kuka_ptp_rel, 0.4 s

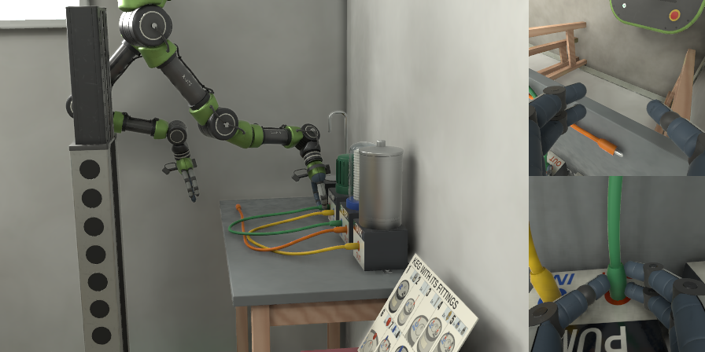R joints -27 31 52 -40 -92 -59, 629 -34 919, 20 1 -98, -3 100 0, 11, tips 0 -14 144, 12 15 147, -12 14 146. L joints 4 -51 128 -14 -68 -80, 191 190 916, 24 -44 -86, -4 88 -46, 59, tips 0 38 145, 12 -37 147, -12 -38 146. Torso joints 777. Base. Camera 250 -2349 1519, 8 98 -21, 100 -8 -2

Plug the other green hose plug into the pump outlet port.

R: PTP_REL {A1 0.05, A2 0.22, A3 -0.17, A4 0.00, A5 -0.03, A6 -0.09}
R: GRIP(24.2)
R: SET_thumb({thumb_x 0.0, thumb_y -25.8, thumb_z 9.5})
R: SET_index({index_x 0.0, index_y 24.7, index_z 7.6})
R: SET_middle({middle_x 0.0, middle_y 23.8, middle_z 6.4})
L: PTP_REL {A1 -0.01, A2 0.07, A3 -0.02, A4 0.00, A5 -0.08, A6 0.00}
L: GRIP(59.3)
SET_base({forward -0.3, left 0.0, turn_left -0.01})
